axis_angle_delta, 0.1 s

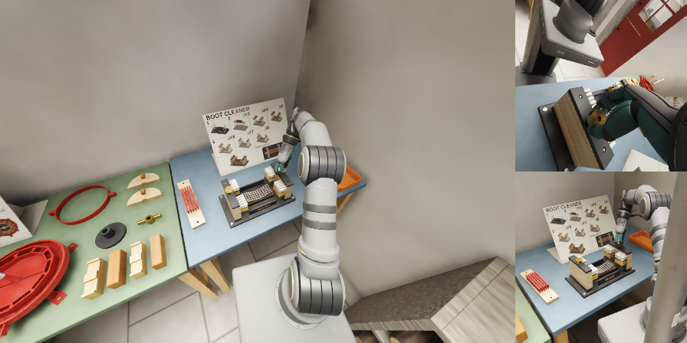R 463 -73 141, 0 0 -100, -61 79 0, 23, tips 12 21 104, 21 55 105, 5 57 105. Base. Camera 17 139 658, 66 -16 -74, -23 -97 0

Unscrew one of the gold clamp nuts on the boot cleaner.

position: 0.1 0.1 0.1; rotation: 0.00 0.00 1.00 35.0; gripper: 2.3; thumb: 0.0 -0.1 0.0; index: 0.0 0.1 0.0; middle: 0.0 0.1 0.0
base: 0.0 0.0 0.0
